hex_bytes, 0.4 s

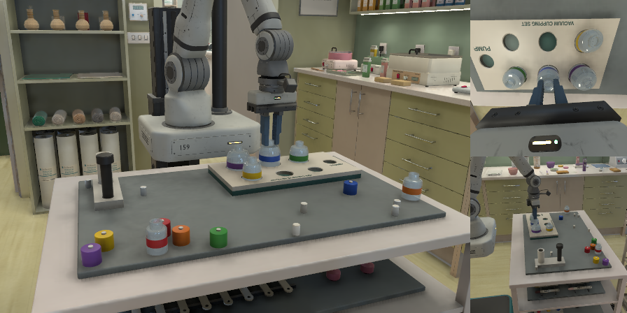R 89 257 999, -1 100 0, -90 0 -44, 19. Base. Camera 351, 0 29 96, 100 -1 0

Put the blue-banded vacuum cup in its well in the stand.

805800864800800800DBD800800800
